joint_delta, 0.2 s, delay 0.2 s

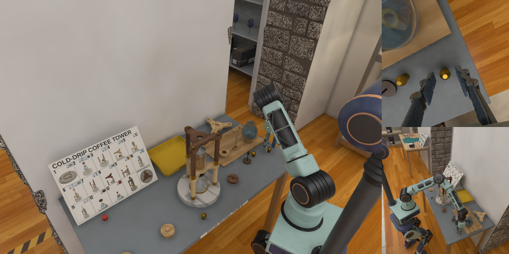R joints 33 57 -43 91 46 52 -62, 288 -479 802, -1 1 -100, -52 -86 0, 47. Torso joints 330. Base. Camera 62 721 1846, 42 -66 -62, -85 -53 -1

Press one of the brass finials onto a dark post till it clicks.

R504509507499505491498467 B500500500
